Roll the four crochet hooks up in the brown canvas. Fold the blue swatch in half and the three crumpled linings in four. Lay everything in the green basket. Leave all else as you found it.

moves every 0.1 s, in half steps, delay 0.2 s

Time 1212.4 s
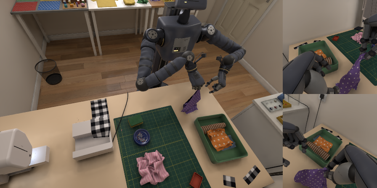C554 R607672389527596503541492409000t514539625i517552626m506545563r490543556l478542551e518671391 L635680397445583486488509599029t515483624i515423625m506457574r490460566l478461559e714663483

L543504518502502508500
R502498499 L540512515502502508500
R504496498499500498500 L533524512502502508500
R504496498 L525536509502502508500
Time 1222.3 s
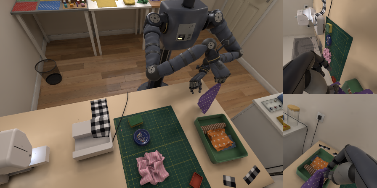C554 R626642378532595497541483411000t514539625i517552626m506545563r490543556l478542551e531642388 L615691396519566428597497523020t515477625i515429625m506457574r490460566l479461559e700660471

L504508482502506495500t500501500i499500500m499500500r499500500l500501500
L507510478503506492500i499496501m500500501r500500501l500500501
L507510478503508492500t499507501
L506510477503508492500
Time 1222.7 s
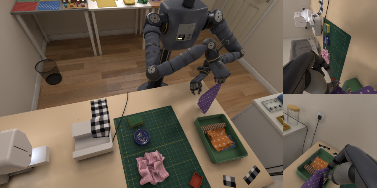C554 R626642378532595497541483411000t514539625i517552626m506545563r490543556l478542551e531642388 L616693392519566428598492519010t516471624i516435625m506457573r490460565l479461559e700657467

L507510474503508492500
L507510474503508492500
L506508472503506492500e500480473
L504508473501506493500
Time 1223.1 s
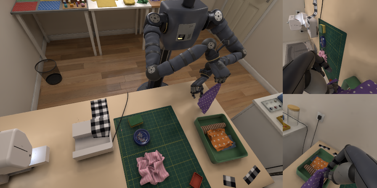C554 R626642378532595497541483411000t514539625i517552626m506545563r490543556l478542551e531642388 L617695387519566428598486513017t515476624i515431626m507457575r490460566l478461560e700654462

L503508476502506495500
L503508480502506495500
L501504484
L500502491501502497500
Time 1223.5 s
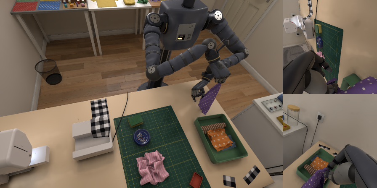C554 R625642378532595497541483411000t514539625i517552626m506545563r490543556l478542551e531642388 L618697381519566428598481508017t515476624i515431626m507457575r490460566l478461560e699650458

L500502496
hold
hold
hold
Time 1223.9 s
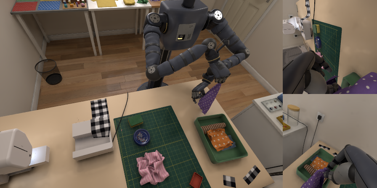C554 R625642378532595497541483411000t514539625i517552626m506545563r490543556l478542551e531642388 L618697379519566428598479507017t515476624i515431626m507457575r490460566l478461560e698650456

hold
hold
hold
hold
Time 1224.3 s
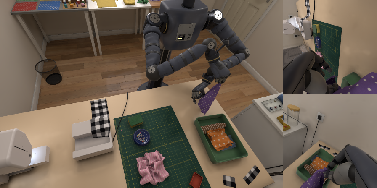C554 R626642378532595497541483411000t514539625i517552626m506545563r490543556l478542551e531642388 L618697379519566428598479507017t515476624i515431626m507457575r490460566l478461560e698650456

hold
hold
hold
hold
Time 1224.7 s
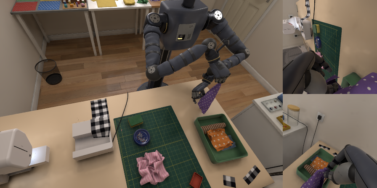C554 R626642378532595497541483411000t514539625i517552626m506545563r490543556l478542551e531642388 L618697379519566428598479507017t515476624i515431626m507457575r490460566l478461560e698650456

hold
hold
hold
hold
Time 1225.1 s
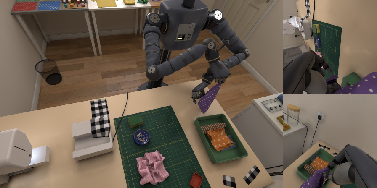C554 R626642378532595497541483411000t514539625i517552626m506545563r490543556l478542551e531642388 L618697379519566428598479507017t515476624i515431626m507457575r490460566l478461560e698650456

hold
hold
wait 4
L501498497t500498500i500503500
L500498496t500494500i500506500
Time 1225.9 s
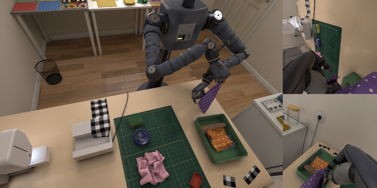C554 R626642378532595497541483411000t514539625i517552626m506545563r490543556l478542551e531642388 L618697379519566428598479507017t515476624i515431626m507457575r490460566l478461560e698650456

hold
L499500498t500495500i501506500
Lt500496500i501506500
Lt500496500i501506500
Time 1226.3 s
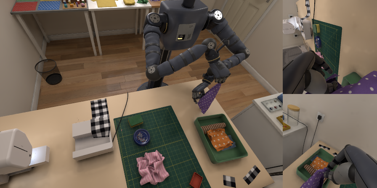C554 R625642378532595497541483411000t514539625i517552626m506545563r490543556l478542551e531642388 L618697379519566428598479507009t515470624i515436626m507457575r490460566l478461560e698650456

Lt499496500i500506500
Lt499496500i500506500
Lt500496500i501506500
Lt500495500i501507499
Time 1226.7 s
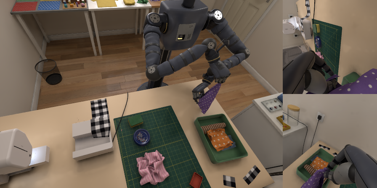C554 R626642378532595497541483411000t514539625i517552626m506545563r490543556l478542551e531642388 L618697379519566428598479507001t515466624i516444626m507457575r490460566l478461560e698650456

Lt500495500i501507498
Lt500495500i501506498
Lt500494500
Lt500495499i500501499
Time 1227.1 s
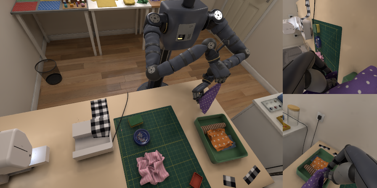C554 R626642378532595497541483411000t514539625i517552626m506545563r490543556l478542551e531642388 L618697379519566428598479507000t515463625i517448626m507457575r490460566l478461560e698650456

Lt501488496i501510497m500500498r500500498l500500499
Lt502480492i503519492m500500497r500500497l501500497
Lt503474489i505525489m500500497
Li505525488m500500497r500500497
